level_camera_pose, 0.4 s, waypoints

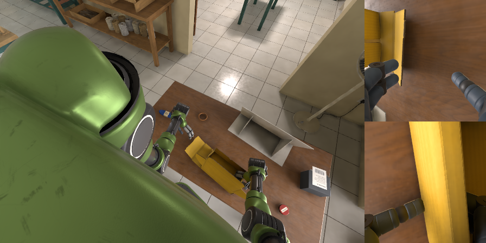R 357 1030 137, -34 94 2, -68 -26 69, 3, tips 0 -8 125, 12 12 130, -12 12 127. L 27 955 426, 34 86 -39, -67 51 54, 75, tips 0 47 145, 12 -46 147, -12 -46 147. Base. Camera 1810, 0 88 48, 100 0 0
R589757284466594502432474569003t500500500i500500500m500500500 L507739357534586461433551554075t500500500i500500500m500500500 B500500500

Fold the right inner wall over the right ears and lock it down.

R589758284465594501432474569000t500511493i500486491m500490497 L507746356534586462433551555076
